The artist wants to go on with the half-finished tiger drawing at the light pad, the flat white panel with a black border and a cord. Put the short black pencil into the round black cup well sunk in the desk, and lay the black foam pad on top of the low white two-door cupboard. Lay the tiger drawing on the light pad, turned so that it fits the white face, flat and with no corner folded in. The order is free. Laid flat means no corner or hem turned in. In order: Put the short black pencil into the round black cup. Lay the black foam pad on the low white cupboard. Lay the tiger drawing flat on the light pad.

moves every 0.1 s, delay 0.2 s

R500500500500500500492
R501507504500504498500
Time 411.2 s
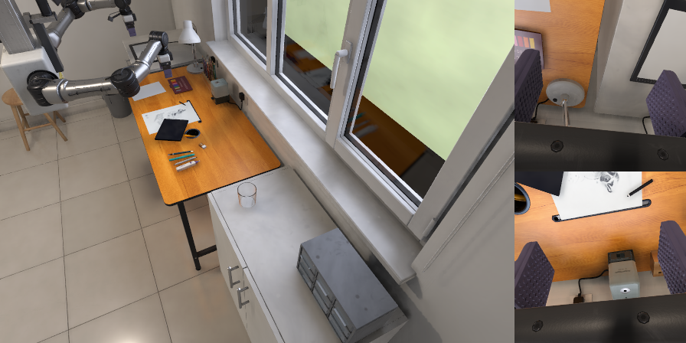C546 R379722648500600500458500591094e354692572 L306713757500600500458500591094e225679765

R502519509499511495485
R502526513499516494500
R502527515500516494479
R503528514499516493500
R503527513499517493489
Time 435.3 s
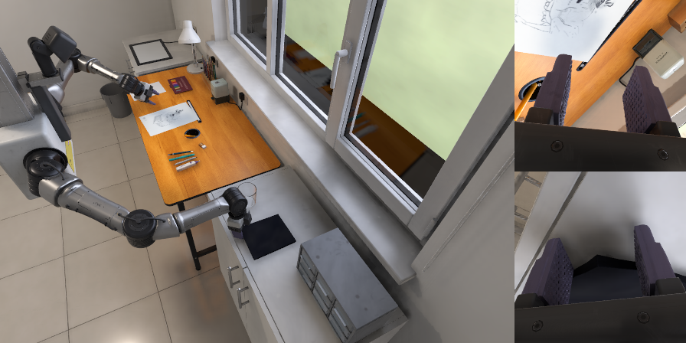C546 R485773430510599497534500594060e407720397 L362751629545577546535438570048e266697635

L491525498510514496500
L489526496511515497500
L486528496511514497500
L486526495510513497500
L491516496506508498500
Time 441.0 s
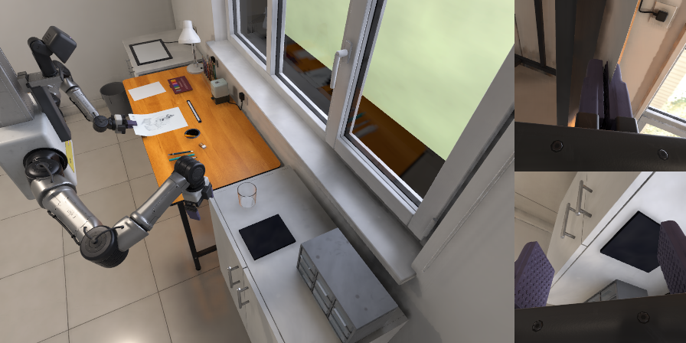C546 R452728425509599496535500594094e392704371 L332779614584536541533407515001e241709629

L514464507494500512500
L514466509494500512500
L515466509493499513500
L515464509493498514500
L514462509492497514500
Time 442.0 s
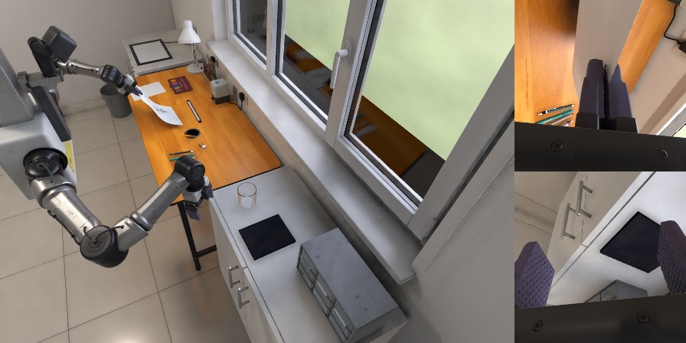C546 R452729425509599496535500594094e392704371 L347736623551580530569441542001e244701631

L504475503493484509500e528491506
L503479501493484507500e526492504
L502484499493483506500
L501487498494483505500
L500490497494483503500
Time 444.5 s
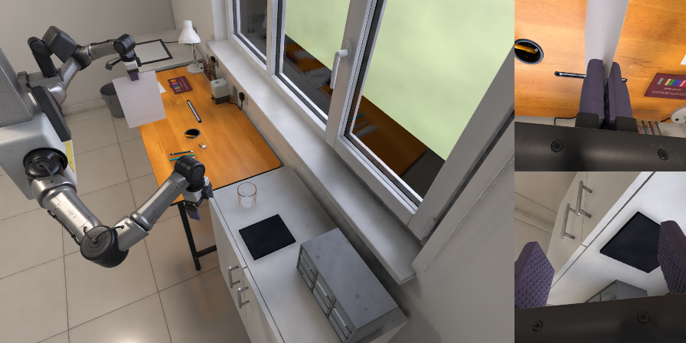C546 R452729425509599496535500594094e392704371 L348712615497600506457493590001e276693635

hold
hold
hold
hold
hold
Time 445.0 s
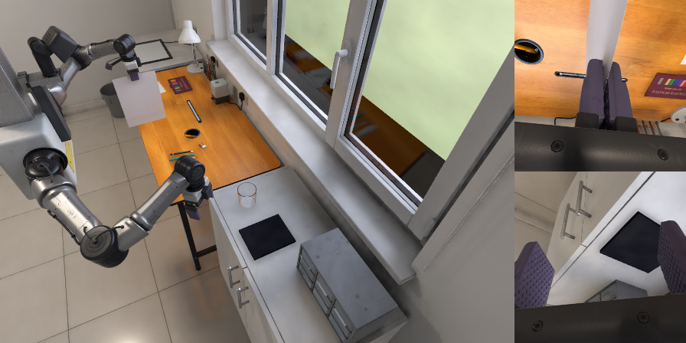C546 R452729425509599496535500594094e392704371 L348712615497600506457493590001e276693635

hold
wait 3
B500501500
B500505500
B500510500
B500516500
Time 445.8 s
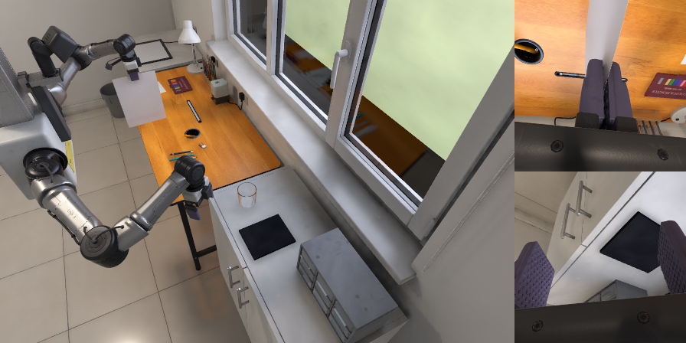C546 R452728425509599496535500594094e391704372 L348712615497600506457493590001e276693636

B500521500
B500526500
B500532500
B500537500
B500540500
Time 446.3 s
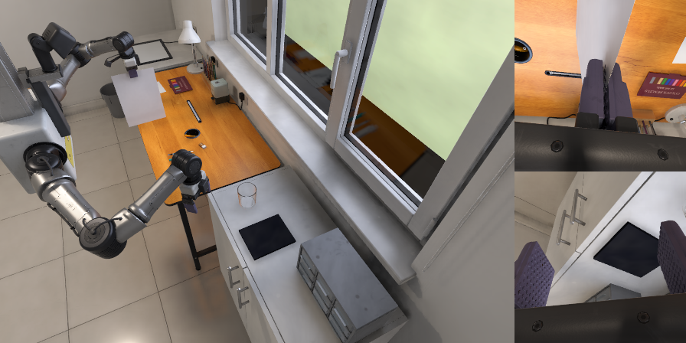C546 R448728434509599496535500594094e388704380 L344712623497600506457493590001e272693644

B500545500
B500549500
B501552500
B501556500
B500559500
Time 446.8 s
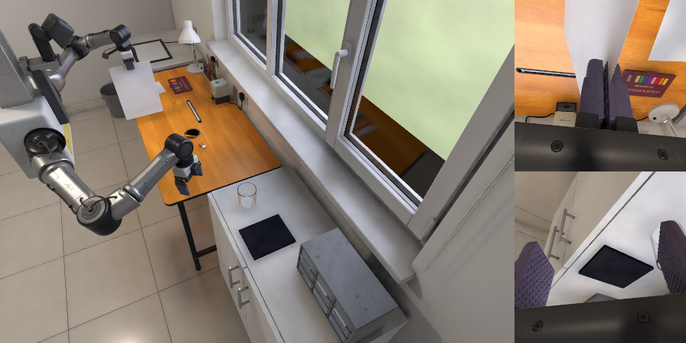C546 R438728455509599496535500594094e378704401 L334712644497600506457493590001e262693665

B500563500
B500565500
B500567500
B500569500
B500571499
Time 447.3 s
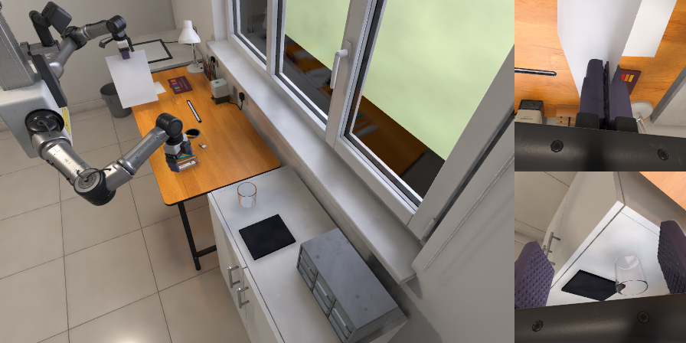C546 R424729485509599496535500594094e364704432 L320712675497600506457493590001e248693695

B500572499
B500573500
B500573500
B500573500
B501573500
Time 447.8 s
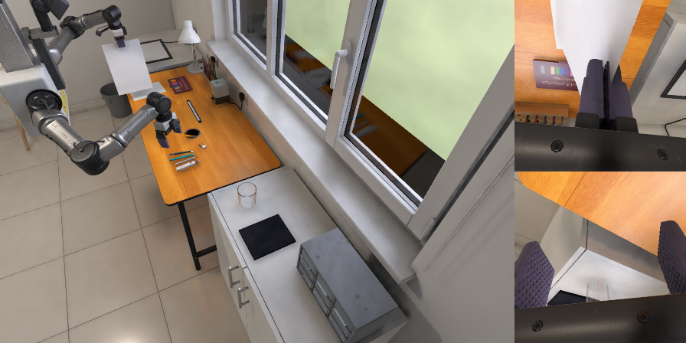C546 R407728521509599496535500594094e347704467 L304712710497600506458493590001e231693731

B501572500
B499571500
B499570500
B501568500
B501565500
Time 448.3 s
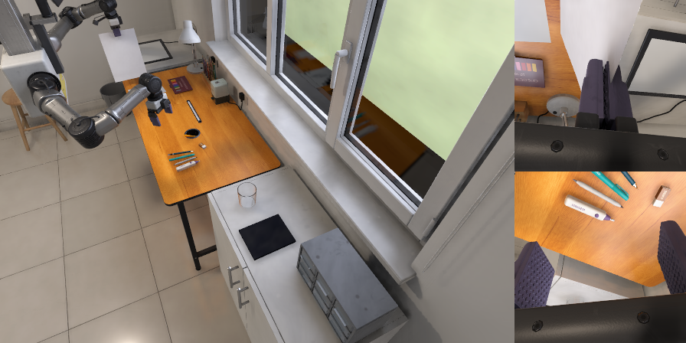C546 R390728558509599497535500594094e330704503 L287712747497600506458493590001e214693767

B500562500
B500560500
B500557500
B500553500
B500549500
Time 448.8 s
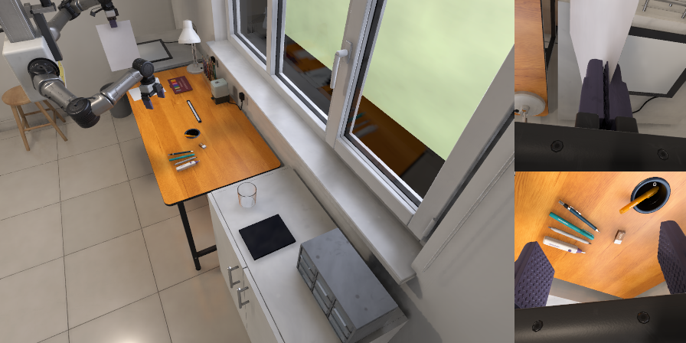C546 R375729590509599496535500594094e315704536 L272712779497600506458493590001e199693800

B500545500
B500541500
B500536500
B500532500
B500527500
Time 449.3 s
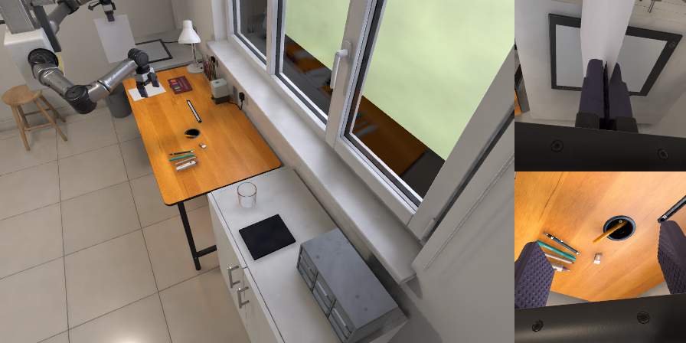C546 R364729614509599496535500594094e304704560 L260712804497600506458493590001e188693824

B500522500
B500517500
B500512500
B500506500
hold
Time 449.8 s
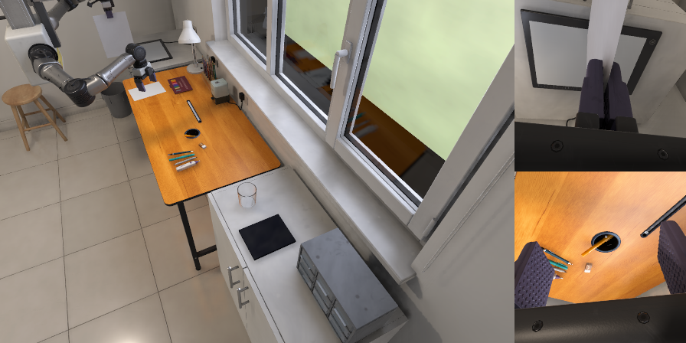C546 R358729627509599496535500594094e298704573 L254712816497600506458493590001e182693837

hold
hold
hold
hold
hold
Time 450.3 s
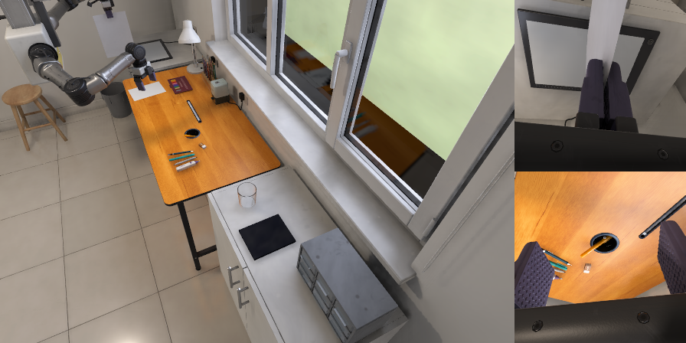C546 R357728628509599496535500594094e297704574 L254712817497600506458493590001e182693838

hold
hold
hold
hold
hold
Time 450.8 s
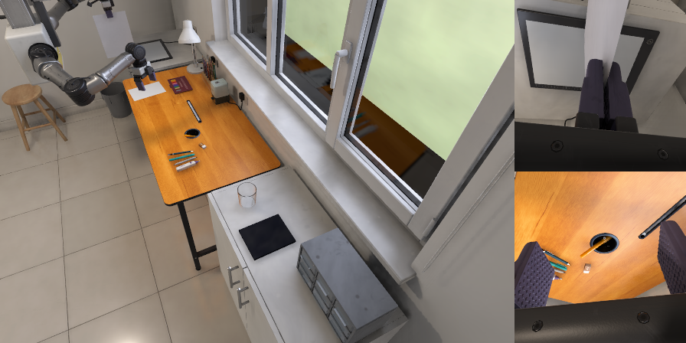C546 R357728628509599496535500594094e297704574 L254712817497600506458493590001e181693838

hold
L511500519
L522500538499500499500e511495499
L526499545498500499500e512493499
L525498546499500499500e517493498
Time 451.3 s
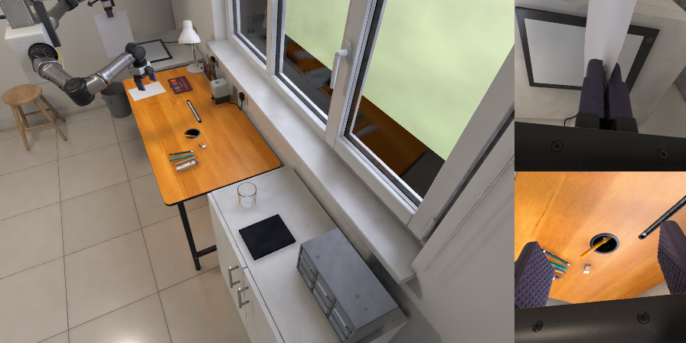C546 R357729628509599496535500594094e297704574 L256712821497600506458493590001e182693838

L526500545499500499500
L526499544
L526498545499500499500
L526499545
L526499545500500499500
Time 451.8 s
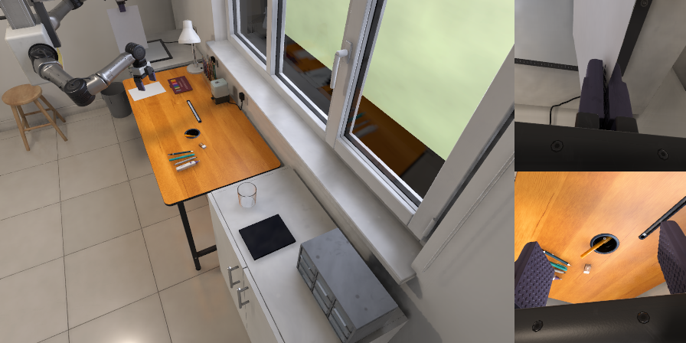C546 R357729628509599496535500594094e297705574 L270712845498600503457497590001e193690836

L527501541500500499500
L528508520501500500500
L529515496504501501500
L525522477507501502500e512506497
L520526466508500503500e504508500
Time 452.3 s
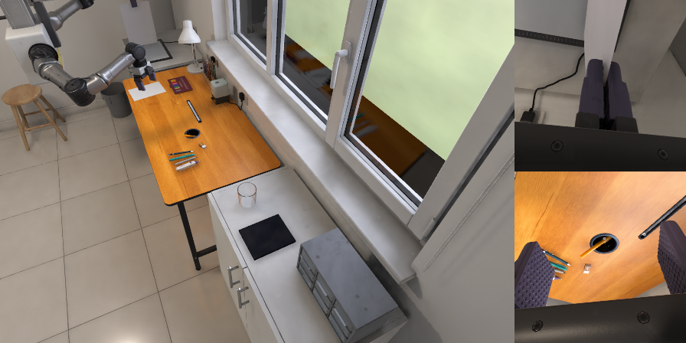C546 R357729628509599496535500594094e297705574 L284713865499600501457499590001e214688830

L517528464509500504500
L517531465511500506500
L516532467513500506500
L515535468513500506500
L514536470513500506500
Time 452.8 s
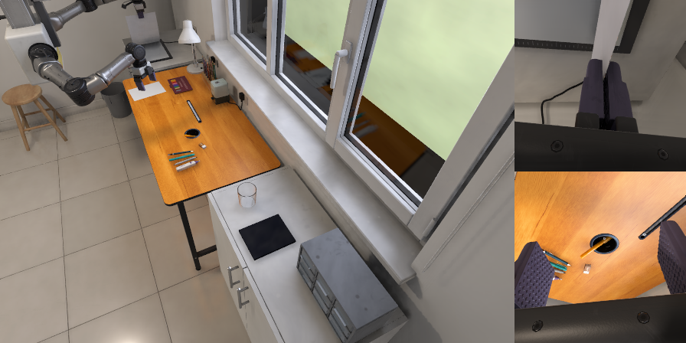C546 R357729628509599496535500594094e297704574 L296727849492598518459480589001e219693829

L513537472513500507500
L513538473512500506500e526513485
L513539474512500506500e527514482
L511540475512500506500e525519481
L511542476512500505500e527521478
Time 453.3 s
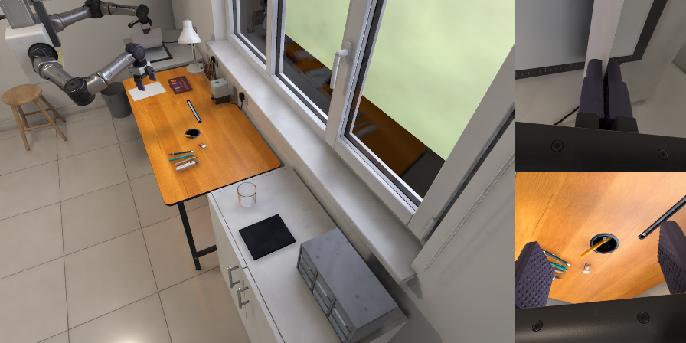C546 R357729628509599496535500594094e297704574 L303747832481589541463454581001e231701822

L510543479511500505500
L509542482510500505500
L507538485509500504500
L505530488507501503500
L502517494
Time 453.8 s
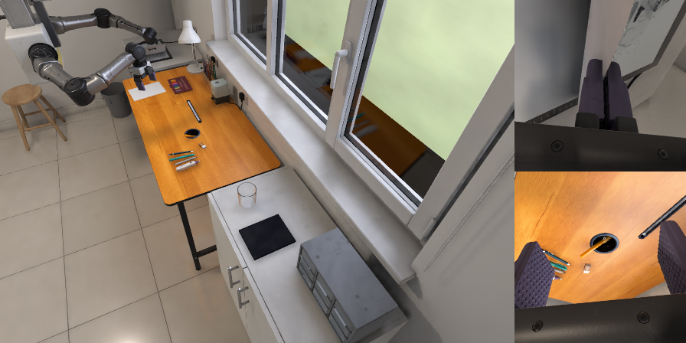C546 R357728628509599496535500594094e297705574 L309770820472575559468434568001e245713810

hold
L500499501500500500500
hold
hold
L503500494
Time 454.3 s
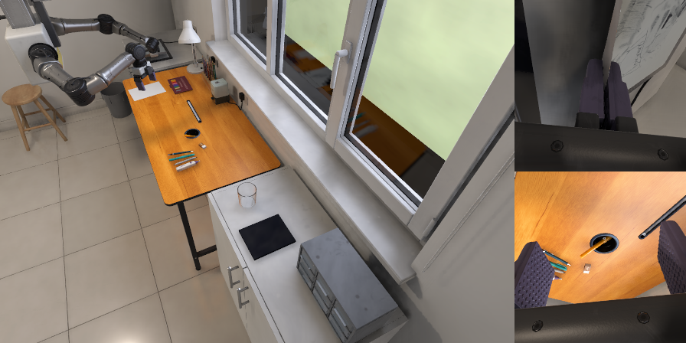C546 R357729628509599496535500594094e297705574 L310779817470571564470429564001e249718804

L505500490
L504501493
L502501498500499500520
L500500500
hold
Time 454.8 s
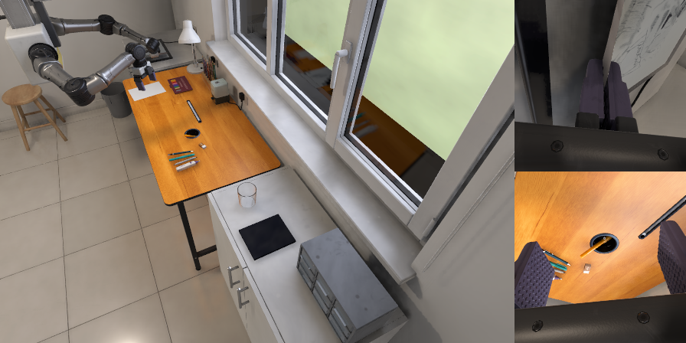C546 R357728628509599496535500594094e297705574 L312779814470571564470429564001e250719802

hold
hold
hold
hold
hold
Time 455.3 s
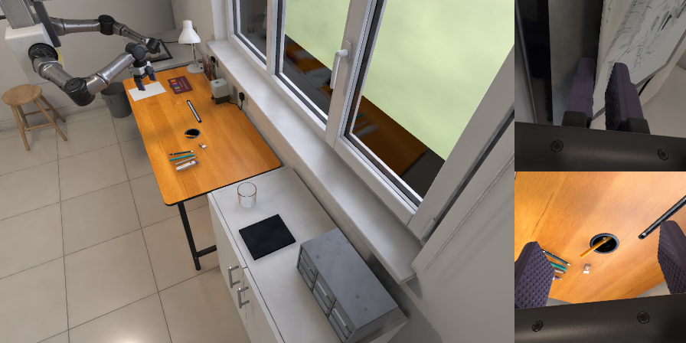C546 R357728628509599496535500594094e297705574 L312779814470571564470429564019e250719802

L501500498
L507499485
L512496472e513497483
L508483470
L500468475500501500506e505477501
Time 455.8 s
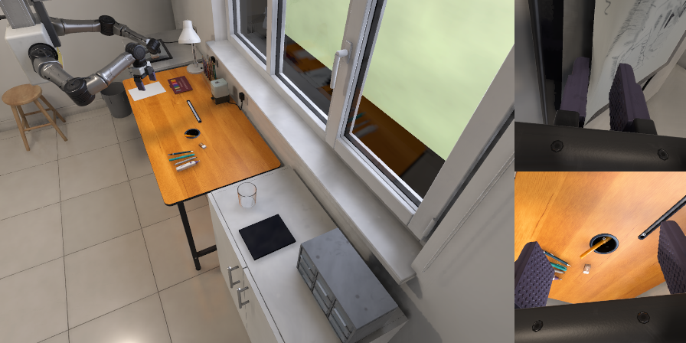C546 R357729628509599496535500594094e297705574 L314778808470571564470429564021e253719798

L490461482498500499500e497464512
L482460486496500498521e492454517
Re499498499 L473465490492500496500e482451524
L466470491488499495538e473453529
L461474493486499495500e464465533
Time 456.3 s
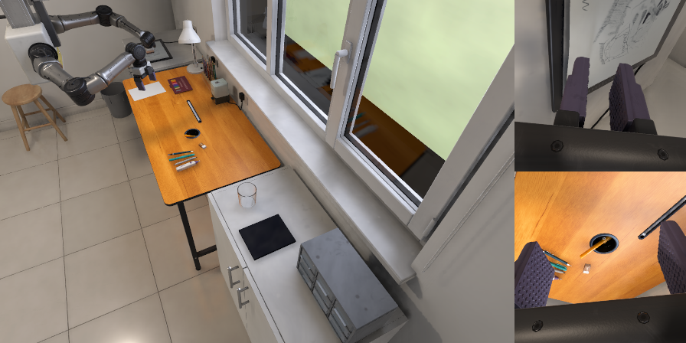C546 R357728628509599496535500594094e297704574 L308759798474576560468435569021e250699805

L460474495485499494540e458478535
L460475495484499493540e455487534
L460475494484500493540e453490531
L461475494485500493540e452491527
L464477495486499494540
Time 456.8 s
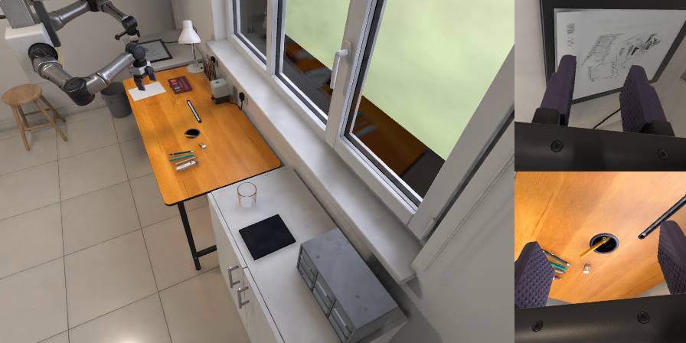C546 R357728628509599497535500594094e297704574 L289746794482590539462457582046e233687820

L477486497491499497535
L492495499
L500499499499500500500
hold
hold
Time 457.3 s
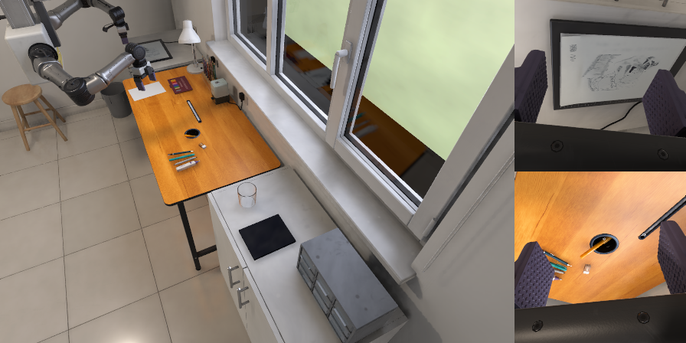C546 R357729628509599496535500594094e297704574 L276738793489597524459474587091e215685829

hold
hold
hold
hold
hold
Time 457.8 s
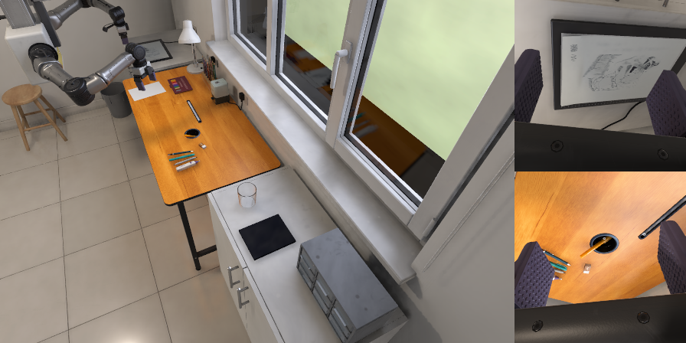C546 R357728628509599496535500594094e297704574 L276738793489597523459474588094e215685829

hold
hold
hold
hold
hold
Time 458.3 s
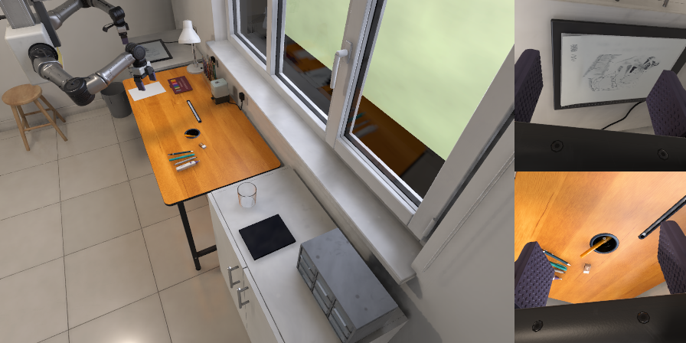C546 R357728628509599496535500594094e297704574 L276738793489597523459474588094e215685829

hold
hold
hold
hold
hold
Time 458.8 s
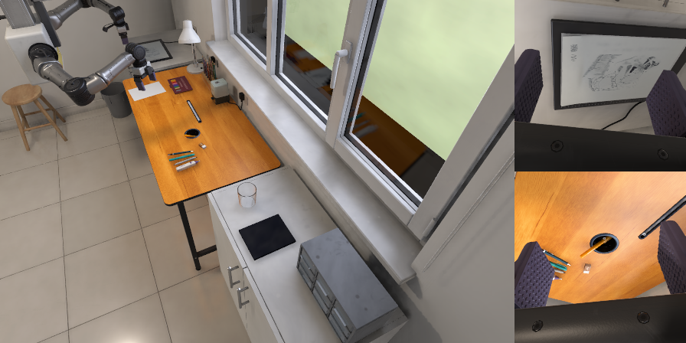C546 R357729628509599496535500594094e297704574 L276738793489597523459474588094e215685829

done
